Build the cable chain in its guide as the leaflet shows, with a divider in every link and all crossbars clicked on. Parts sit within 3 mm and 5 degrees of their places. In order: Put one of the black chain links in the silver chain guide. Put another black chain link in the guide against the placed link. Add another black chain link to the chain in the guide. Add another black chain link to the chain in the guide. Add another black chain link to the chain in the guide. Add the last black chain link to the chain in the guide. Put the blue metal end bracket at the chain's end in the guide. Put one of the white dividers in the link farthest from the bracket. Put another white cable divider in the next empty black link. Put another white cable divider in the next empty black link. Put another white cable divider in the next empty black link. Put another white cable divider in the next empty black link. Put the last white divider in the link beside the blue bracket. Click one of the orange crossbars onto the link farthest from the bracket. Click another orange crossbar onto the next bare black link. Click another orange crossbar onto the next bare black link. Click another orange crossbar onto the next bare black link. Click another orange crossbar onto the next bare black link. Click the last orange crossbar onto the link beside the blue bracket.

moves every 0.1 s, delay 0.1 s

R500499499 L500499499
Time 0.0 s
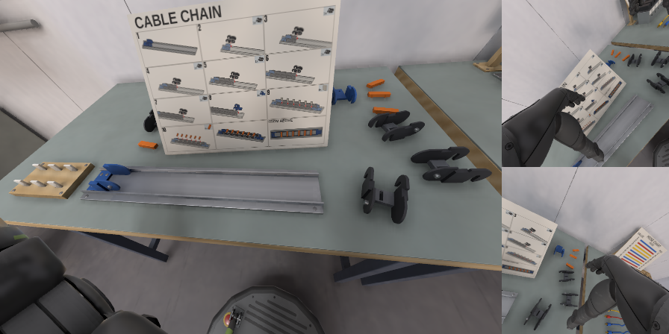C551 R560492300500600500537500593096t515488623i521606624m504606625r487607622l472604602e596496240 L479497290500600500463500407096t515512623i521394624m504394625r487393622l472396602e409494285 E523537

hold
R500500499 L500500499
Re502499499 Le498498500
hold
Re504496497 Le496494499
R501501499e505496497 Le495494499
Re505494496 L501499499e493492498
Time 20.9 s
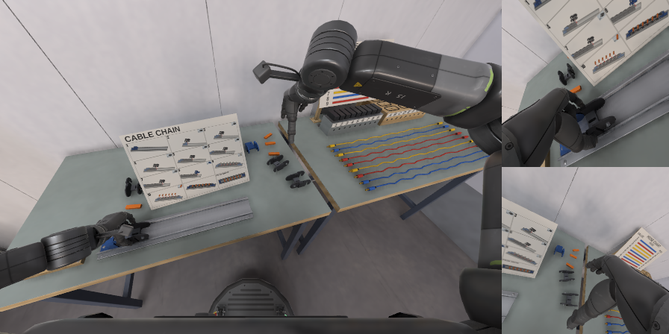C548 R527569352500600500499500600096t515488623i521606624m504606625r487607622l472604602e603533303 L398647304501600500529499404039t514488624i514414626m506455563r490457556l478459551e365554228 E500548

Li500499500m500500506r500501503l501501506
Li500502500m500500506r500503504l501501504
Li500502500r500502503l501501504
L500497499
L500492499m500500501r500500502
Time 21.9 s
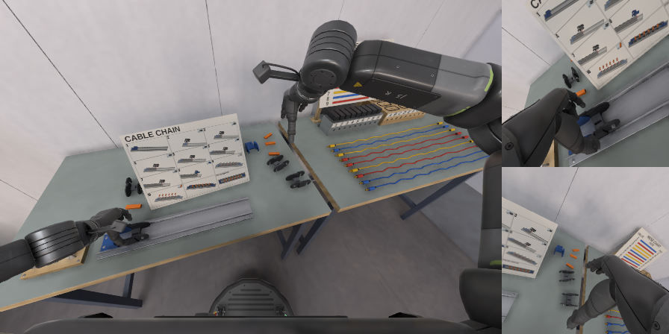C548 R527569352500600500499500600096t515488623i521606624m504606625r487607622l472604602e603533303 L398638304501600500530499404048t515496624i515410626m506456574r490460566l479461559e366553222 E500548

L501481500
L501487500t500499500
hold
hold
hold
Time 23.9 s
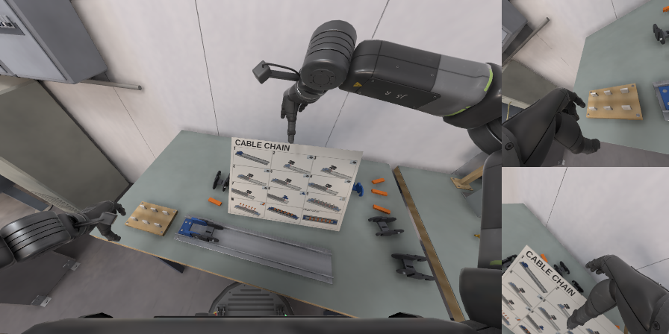C548 R527569352500600500499500600096t515488623i521606624m504606625r487607622l472604602e606533298 L398630304501600500529499404047t515496624i515410626m506456574r490460566l479461559e368552218 E500548

B527520560
B523517550
B519514542
B514510531
B509506520
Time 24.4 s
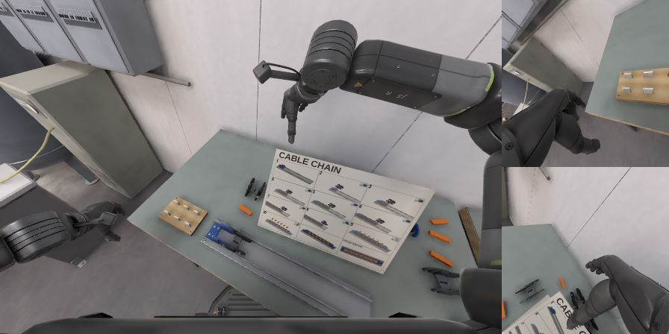C548 R528569352500600500499500600096t515488623i521606624m504606625r487607622l472604602e605533300 L398630304502600500529499404047t515496624i515410626m506456574r490460566l479461559e368552217 E500548

hold
hold
hold
hold
hold
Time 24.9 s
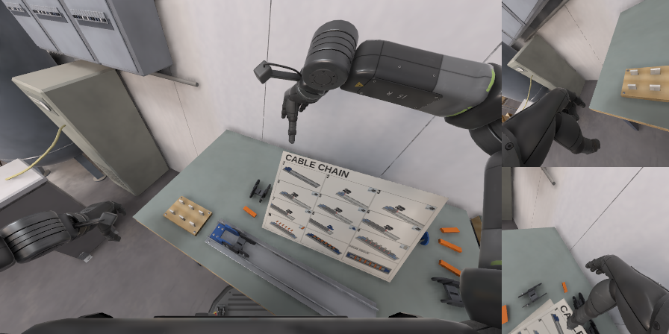C548 R528569353500600500499500600096t515488623i521606624m504606625r487607622l472604602e603533303 L398629304501600500530500404047t515496624i515410626m506456574r490460566l479461559e367552217 E500548

hold
hold
hold
hold
L508500502500502500500
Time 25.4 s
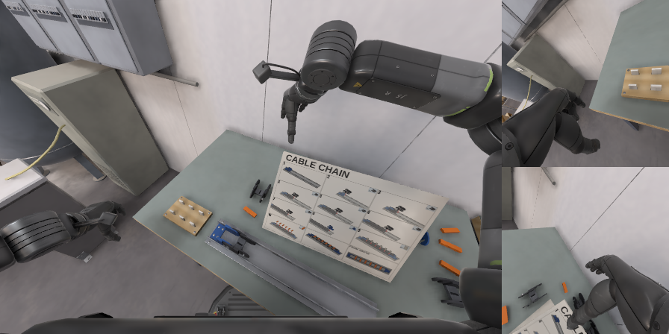C548 R527569352500600500499500600096t515488623i521606624m504606625r487607622l472604602e603533303 L398630304501600500530499404047t515496624i515410626m506456574r490460566l479461559e367552217 E500548

L516501506500505500500
L526502510500509500500
L533502513500513500500
L541502516500518500500
L546501518500522500500
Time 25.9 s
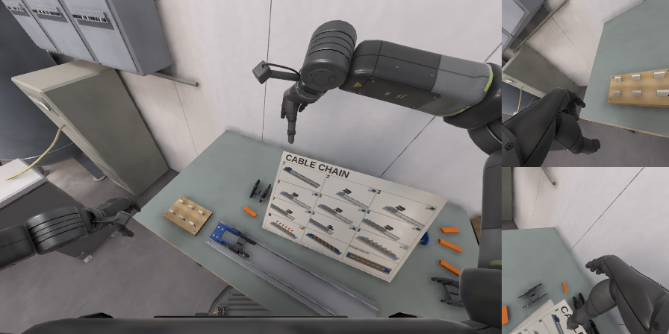C548 R527569352500600500499500600096t515488623i521606624m504606625r487607622l472604602e603533303 L411631310501600499511499401047t515496624i515410626m506456574r490460566l479461559e365554230 E500548

L547501519500524500500
L545500519501526500500
L543500517501527500500
L542500516501527500500
L542500516500527500500e510500543
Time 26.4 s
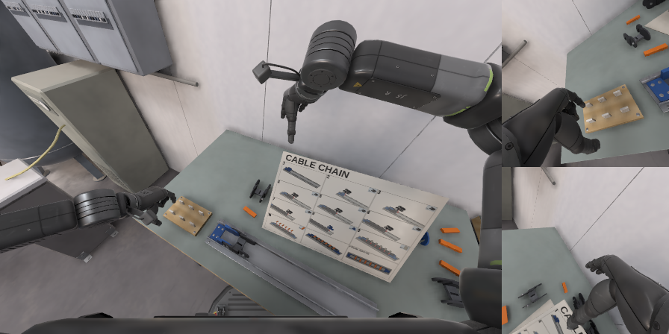C548 R527569352500600500499500600096t515488623i521606624m504606625r487607622l472604602e602533303 L432632319501600499470499405047t515496624i515410626m506456574r490460566l479461559e366556247 E500548

L540500516500527500500e513496544
L540499516501528500500
L540500515501528500500
L539500514500528500500
L538500515500528500500
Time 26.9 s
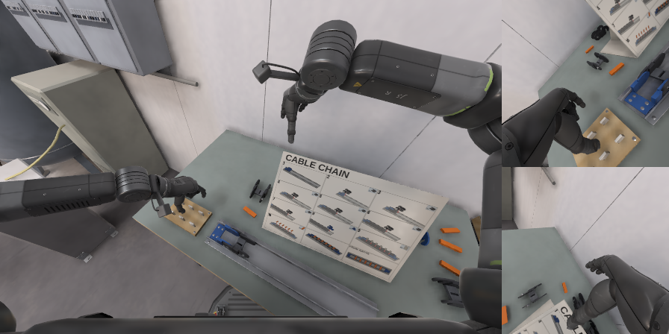C548 R527569352500600500499500600096t515488623i521606624m504606625r487607622l472604602e602533302 L452633327500600499428499431047t515496624i515410626m506456574r490460566l479461559e373554269 E500548

L538500515501528500500
L539500515501528500500
L540499515501528500500
L540499515500527499500
L541500515500527499500e537515532
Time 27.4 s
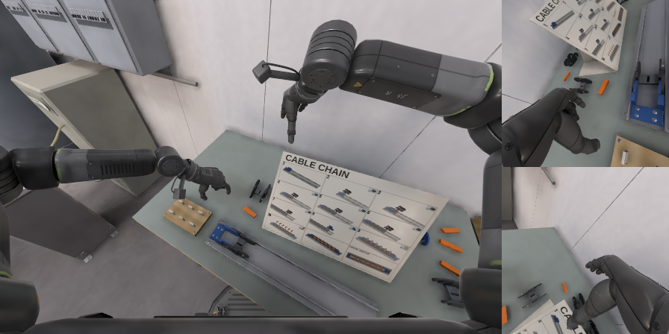C548 R527569352500600500499500600096t515488623i521606624m504606625r487607622l472604602e602533302 L472633336499600500404499474047t515496624i515410626m506456574r490460566l479461559e387553291 E500548

L541501516500527500500
L543500517501527500500
L544500517501526499500
L544501516501524499500
L541501515500521500500e558512520
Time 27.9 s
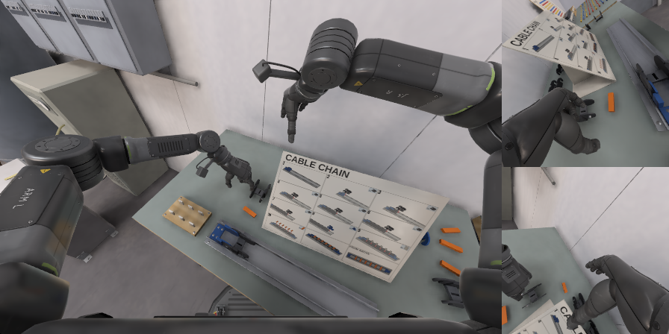C548 R527569352500600500499500600096t515488623i521606624m504606625r487607622l472604602e602533302 L493633345500600500402500520047t515496624i515410626m506456574r490460566l479461559e410562306 E500548

L537500514500517500500e555507515
L531501512501513500500
L523502509501509500500
L516502506501506500500
L508502503
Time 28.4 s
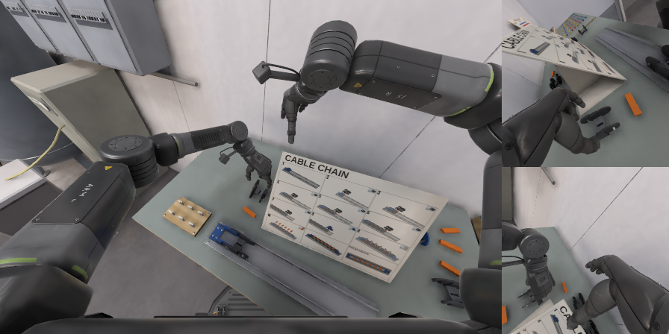C548 R527569352500600500499500600096t515488623i521606624m504606625r487607622l472604602e602533302 L510635352500600499410500544047t515496624i515410626m506456574r490460566l479461559e435567314 E500548

L503503501
hold
L499501499
hold
hold
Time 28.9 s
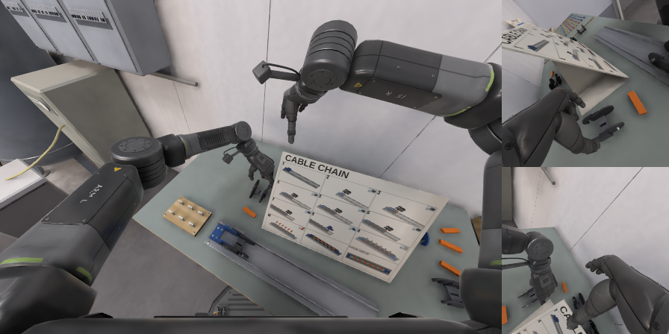C548 R527569352500600500499500600096t515488623i521606624m504606625r487607622l472604602e602533302 L511637353500600500411500546047t515496624i515410626m506456574r490460566l479461559e439569314 E500548

hold
hold
hold
L498498498
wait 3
L498507499500501500500
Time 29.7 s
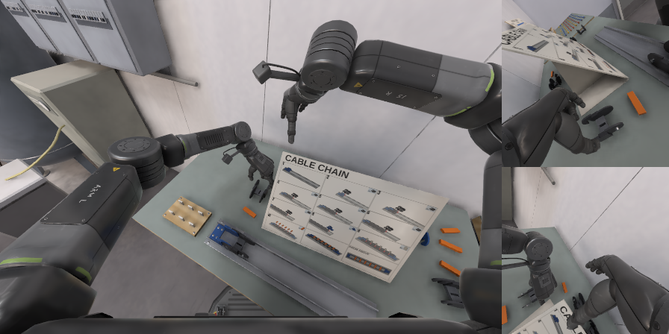C548 R527569352500600500499500600096t515488623i521606624m504606625r487607622l472604602e602533302 L511636352500600500411500546047t515496624i515410626m506456574r490460566l479461559e439569314 E500548

L498514499
L498519499
L499518500
L499516499
L499512498
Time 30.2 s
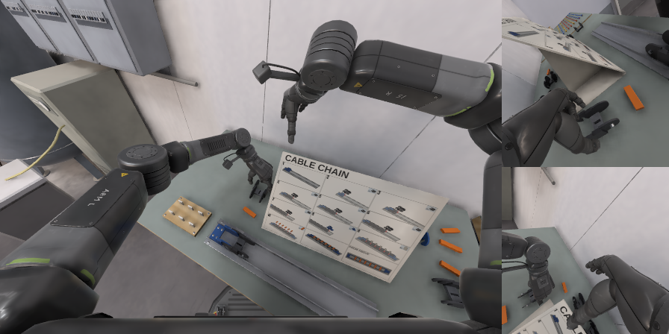C548 R527569352500600500499500600096t515488623i521606624m504606625r487607622l472604602e602533302 L511645353500600500411500547047t515496624i515410626m506456574r490460566l479461559e442574313 E500548

L499508499
L499505499
hold
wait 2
L500498499t500496500i500504500
hold
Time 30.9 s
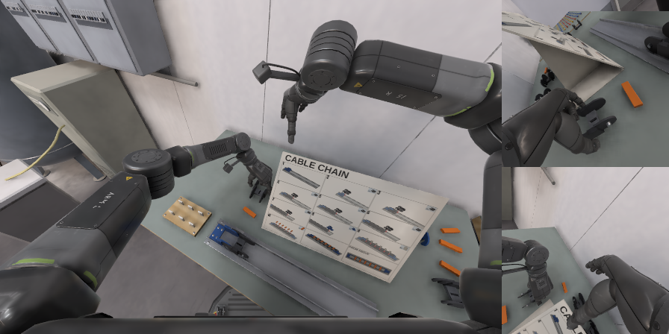C548 R527569352500600500499500600096t515488623i521606624m504606625r487607622l472604602e602533302 L510648353500600500411500546047t515496624i515411626m506456574r490460566l479461559e442576312 E500548

Lt500496500
Lt500496500i500504500
Lt500496500
Lt500496500i500504500
Lt500496500i500504500
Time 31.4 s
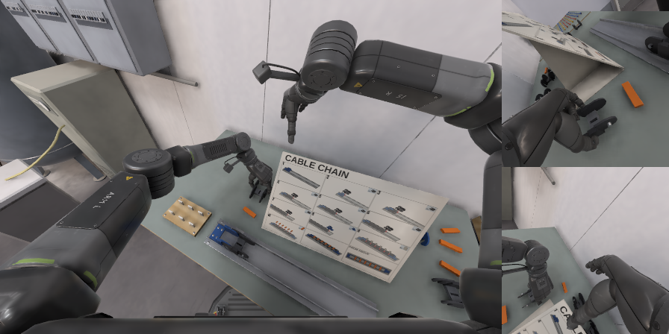C548 R527569352500600500499500600096t515488623i521606624m504606625r487607622l472604602e602533302 L511648353500600500411500546038t515489624i515417626m506456574r490460566l479461559e443576312 E500548

Li500504500
Lt500495500i500506500
Lt501482498i502518498m500500497r500500498l500500498
Lt502470494i503529494r500500497
L499498499t503467492i504532492m500500497l501500497
L499496498t503466492i504534491m500500497r500500497e499495501
L499492498i503534491m500500497r500500497l501499497
L499487499m500500497
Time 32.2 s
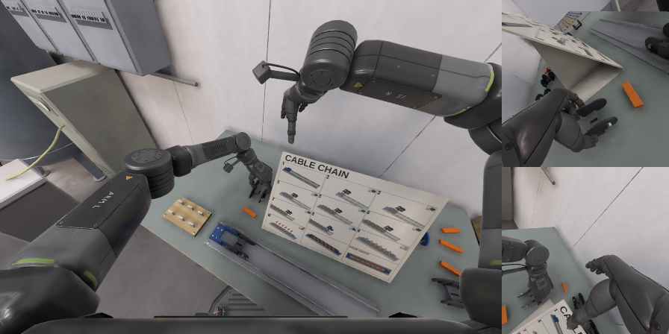C548 R527569352500600500499500600096t515488623i521606624m504606625r487607622l472604602e602533302 L511647353500600500411500546033t515486624i517420626m506456571r490460563l479461556e442575312 E500548

L500483499t503466491m500500497r500500497l500500498
L499477499m500500497l500500498
L499472498m500500497r500499497l500500498
L499471499
L499473499m500500497l500499499e496484503
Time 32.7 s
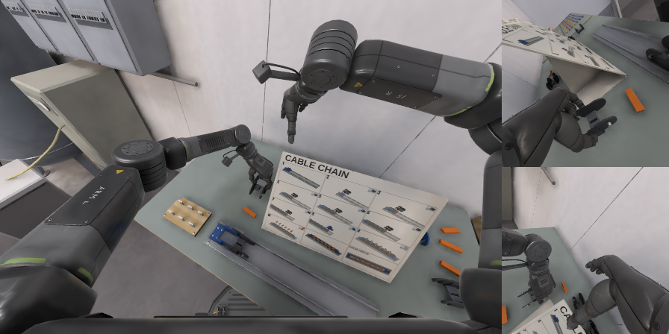C548 R527569352500600500499500600096t515488623i521606624m504606625r487607622l472604602e602533302 L511637352500600500411500546033t515486624i515420626m506456565r490459558l479460553e438568314 E500548

L499480499m500499498r499499498l500499499
L499486499
hold
L499497499r500498499l500499499
hold
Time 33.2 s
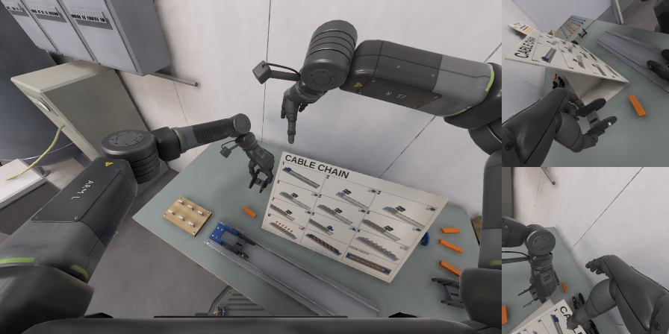C548 R527569352500600500499500600096t515488623i521606624m504606625r487607622l472604602e602533302 L511629353500600500411500546034t515486624i515420626m506455563r490458556l478459551e437564314 E500548

hold
L493499497
L485499494
L478500486
L477500477500498500500
L481500471500492500500e462493492
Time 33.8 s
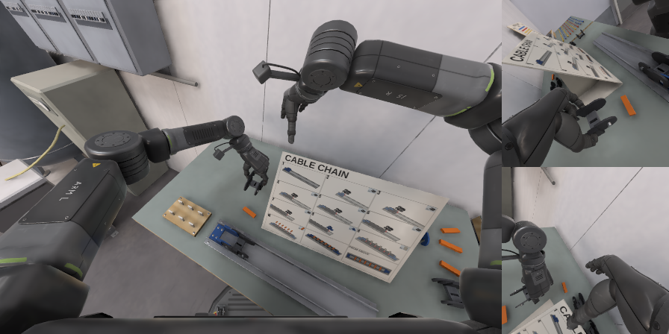C548 R527569352500600500499500600096t515488623i521606624m504606625r487607622l472604602e602533302 L504630349500600500411500546034t515486624i515420626m506455563r490457556l478458551e431564313 E500548

L487499469500487500500e464489491
L493499470500483500500
L497500472499482500500
L499499475499481499500
L499499477500481499500
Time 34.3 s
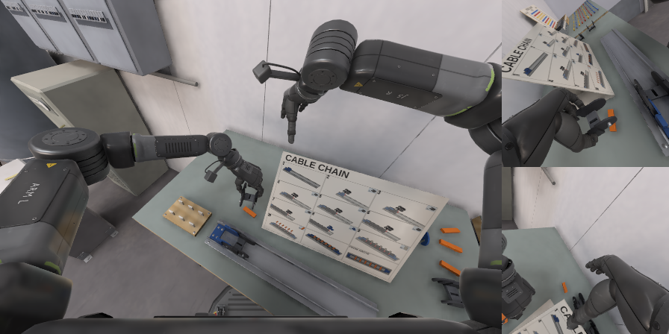C548 R527569352500600500499500600096t515488623i521606624m504606625r487607622l472604602e602533302 L500630333500600500402500518034t515486624i515420626m506455563r490457556l478458551e411558308 E500548

L500498478500481500500e489476496
L501499478500482500500
L501499479499482500500
L501499478499482500500e500484499
L501499479499481500500e494501497
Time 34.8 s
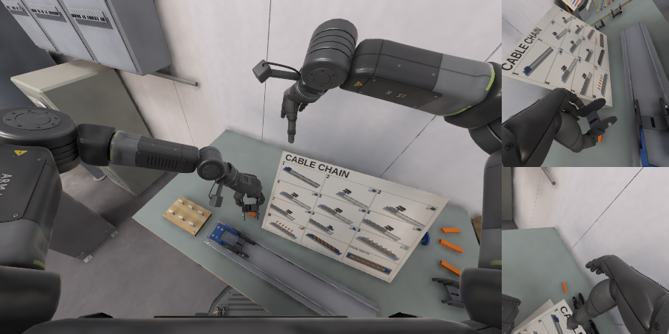C548 R527569352500600500499500600096t515488623i521606624m504606625r487607622l472604602e602533302 L500630324500600500401500489034t515486624i515420626m506455563r490457556l478458551e409548307 E500548

L501499479499481500500
L502499480500481500500
L502499481500481500500
L502499481500481500500
L502499481500481500500
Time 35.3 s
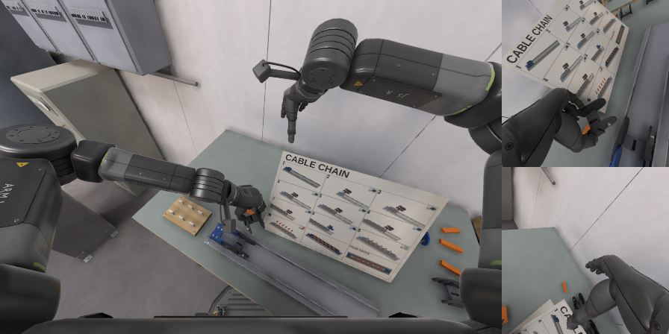C548 R527569352500600500499500600096t515488623i521606624m504606625r487607622l472604602e602533302 L502630314500600499410499457034t515486624i515420626m506455563r490457556l478458551e405555305 E500548

L502499480500481500500
L502500479500481500500
L503500478500481500500e515520504
L503500477500482500500
L502500477500483500500
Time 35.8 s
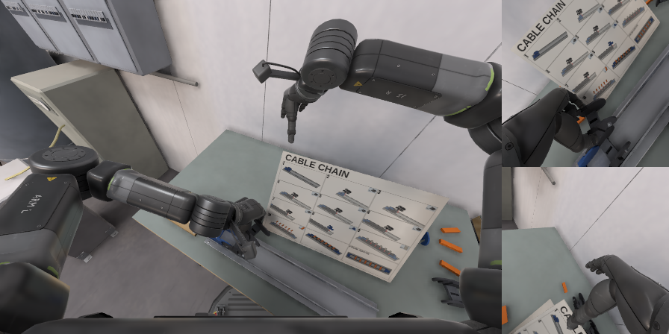C548 R527569352500600500499500600096t515488623i521606624m504606625r487607622l472604602e602533302 L503630302501600499432500427034t515486624i515420626m506455563r490457556l478458551e410569305 E500548

L502500477500484500500
L502500478500486501500
L502500480500489501500t501467492
L501501484500492500500
L500502488500494500500
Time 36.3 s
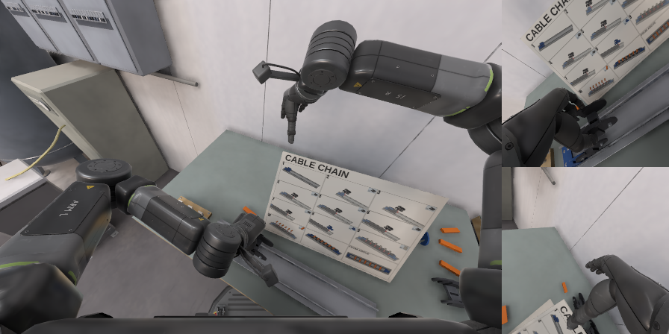C548 R527569352500600500499500600096t515488623i521606624m504606625r487607622l472604602e602533302 L504631292501600499450500413034t514486625i515420626m506455563r490457556l478458551e420580307 E500548

L500503492
L500503496
R499499499
L499501499
hold
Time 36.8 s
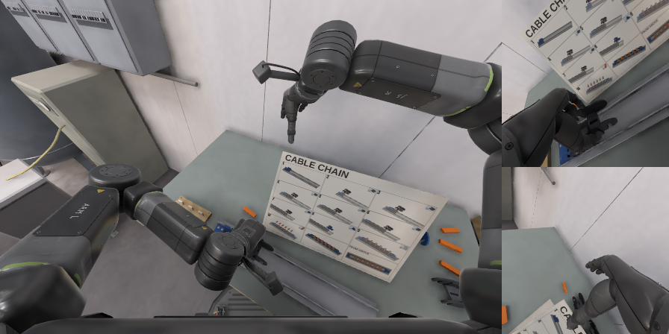C548 R527569352500600500499500600096t515488623i521606624m504606625r487607622l472604602e602533302 L504632291501600499453499412034t514486624i515420626m506455563r490457556l478458551e422582306 E500548

hold
hold
L499503500500498497500e494501498
L499508501499497494500t503466491e488504494
L498511500499498495500
L498511499
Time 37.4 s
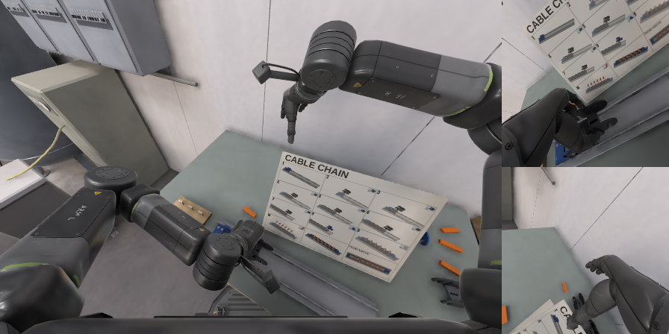C548 R527569352500600500499500600096t515488623i521606624m504606625r487607622l472604602e602533302 L504635291506600498455501411034t514486624i515420626m506455563r490457556l478458551e419583305 E500548

L499511499
L500512499
L500512499
L500512499
L500511499
